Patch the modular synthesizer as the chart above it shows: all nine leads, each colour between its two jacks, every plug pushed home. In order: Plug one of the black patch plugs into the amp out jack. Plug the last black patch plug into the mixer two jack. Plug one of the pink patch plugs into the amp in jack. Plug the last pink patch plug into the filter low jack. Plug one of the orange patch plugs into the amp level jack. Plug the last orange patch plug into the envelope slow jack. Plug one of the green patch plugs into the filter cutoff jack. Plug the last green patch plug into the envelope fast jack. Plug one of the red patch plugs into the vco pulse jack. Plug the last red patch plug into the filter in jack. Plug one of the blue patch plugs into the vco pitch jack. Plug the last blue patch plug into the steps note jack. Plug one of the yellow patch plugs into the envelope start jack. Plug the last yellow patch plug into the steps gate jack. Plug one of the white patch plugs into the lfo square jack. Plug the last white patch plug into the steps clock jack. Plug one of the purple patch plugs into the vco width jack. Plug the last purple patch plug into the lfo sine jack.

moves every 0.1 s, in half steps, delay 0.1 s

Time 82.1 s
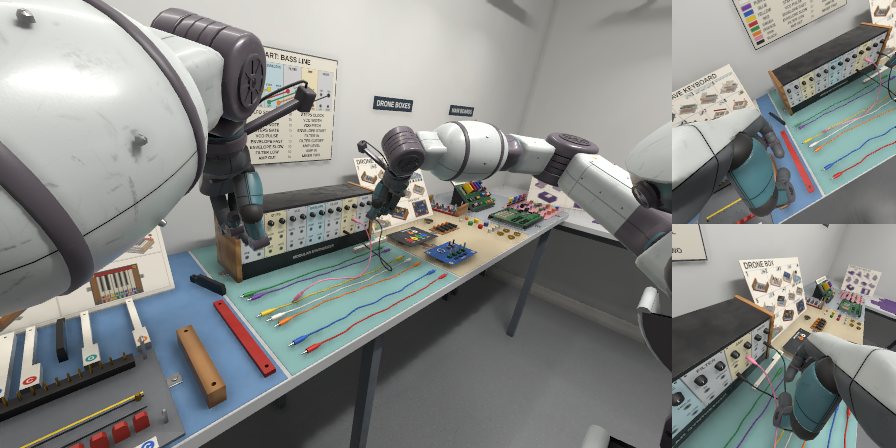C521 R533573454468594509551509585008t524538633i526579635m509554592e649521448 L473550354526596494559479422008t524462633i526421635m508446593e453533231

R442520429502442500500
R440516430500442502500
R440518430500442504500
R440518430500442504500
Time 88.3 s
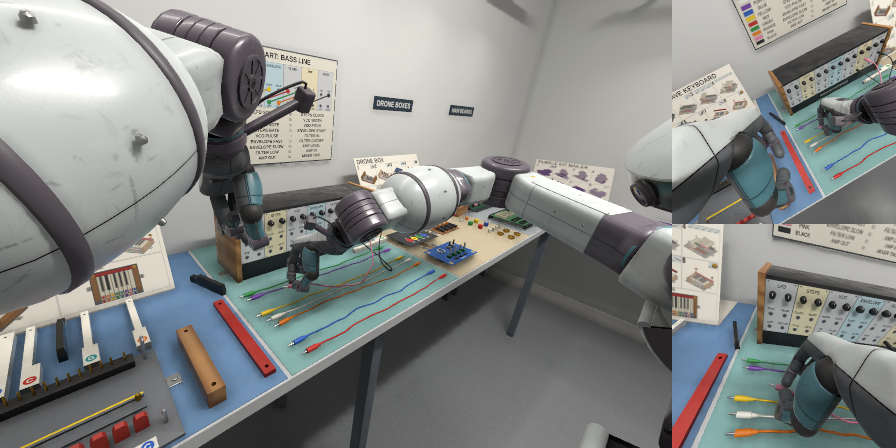C521 R484599403470594481458505591000t524544634i527568636m509556578e612537446 L473550354526596494559479422008t524462633i526421635m508446593e453533231

R500468502
R502448504500504500500
R513436509502510500500e510460497
R538428528506524500500e522446497
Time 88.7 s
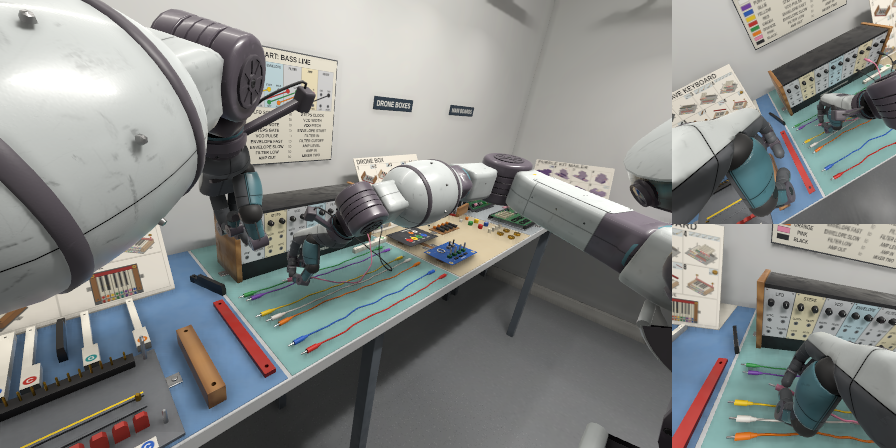C521 R484594403470594482459505591000t524544634i527568636m509556578e612534445 L473550354526596494559479422008t524462633i526421635m508446593e453533231

R565428546510540501500e534444498
R582430557512552501500e538450500
R586442563512556499500e532452496
R580460567512556497500e522462495
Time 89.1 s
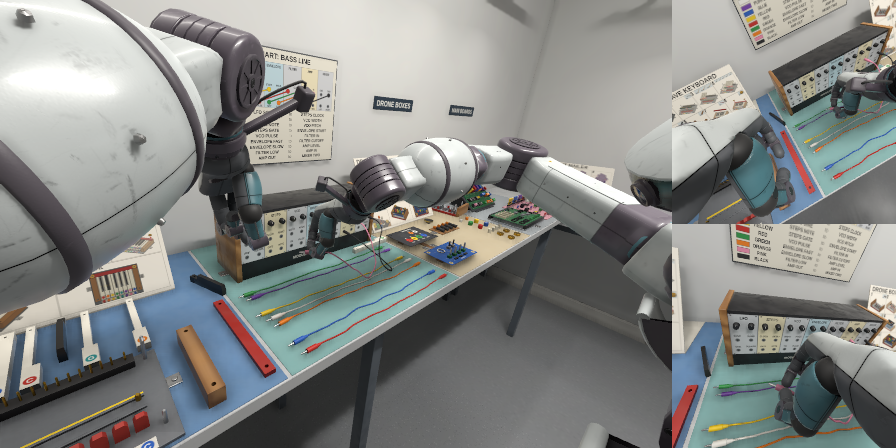C521 R495579412466594495483499598000t524545634i527568636m509556578e619524445 L473550354526596494559479422008t524462633i526421635m508446593e453533231

R574480570514556495500e512474495
R567510574514556495500e500488496
R561530578514558493500e496474492
R557552585511558491500e485480491
